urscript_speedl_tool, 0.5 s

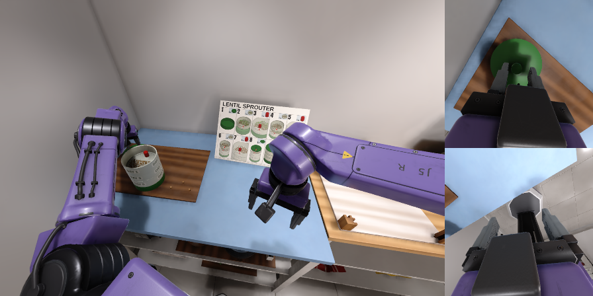R 125 392 198, 0 100 0, 88 0 -47, 94. L -469 561 653, -9 96 26, 94 0 33, 43. Base. Camera 631, 0 67 75, 100 0 0

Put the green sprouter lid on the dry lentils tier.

speedl(in_tool([0.000, 0.000, 0.000, 0.00, 0.00, 0.00]), a=5) # right
rq_move(0) # right
speedl(in_tool([-0.013, -0.005, 0.039, 0.00, 0.00, 0.00]), a=5) # left
rq_move(138) # left
set_base([0.000, 0.000, 0.000])
